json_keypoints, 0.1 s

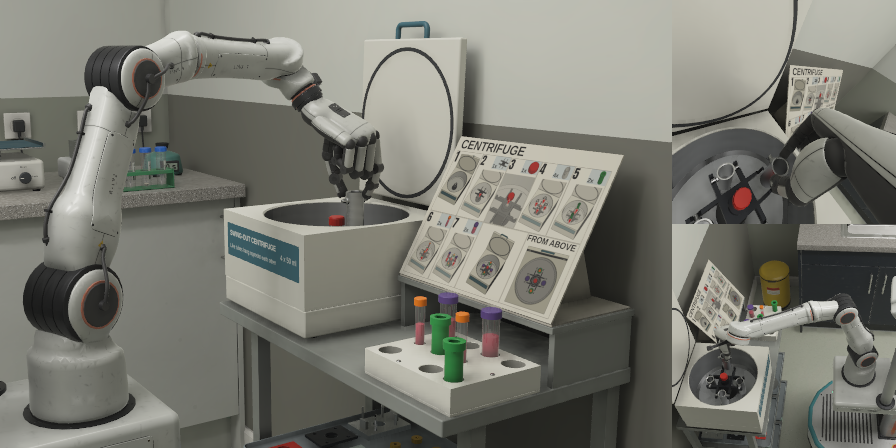R 678 125 263, 14 9 -99, 51 -86 0, 18, tips 20 39 176, 21 92 178, 9 64 89, -14 61 80, -31 59 72. Base. Camera -341 -1316 531, 55 81 -19, 83 -56 0
{"arm": {"points": [662.2, 114.5, 381.6, 668.8, 140.9, 263.3, 688.0, 108.5, 263.1], "thumb": [20.4, 39.2, 176.2], "index": [21.4, 92.3, 177.6], "middle": [9.3, 64.1, 89.2], "ring": [-14.2, 60.8, 79.9], "little": [-31.1, 59.3, 72.4]}, "base": [0.0, 0.0, 0.000]}

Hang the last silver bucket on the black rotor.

{"arm": {"points": [661.3, 113.9, 356.3, 672.5, 133.5, 238.0, 684.0, 114.4, 238.0], "thumb": [21.4, 50.4, 173.5], "index": [23.0, 81.3, 174.8], "middle": [9.3, 63.5, 89.5], "ring": [-14.6, 60.5, 80.0], "little": [-30.6, 59.3, 72.5]}, "base": [-0.1, 0.0, 0.000]}
